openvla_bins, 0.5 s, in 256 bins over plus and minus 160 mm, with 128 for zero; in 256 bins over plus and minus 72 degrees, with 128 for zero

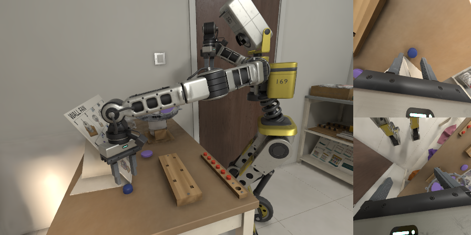R 179 -255 942, 6 96 28, -39 28 -88, 110. L -157 181 538, 6 96 29, -68 25 -69, 46. Base. Camera 371, -6 -96 -28

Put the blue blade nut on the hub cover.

128 128 128 128 128 128 255 128 130 129 127 128 128 106 128 128 128
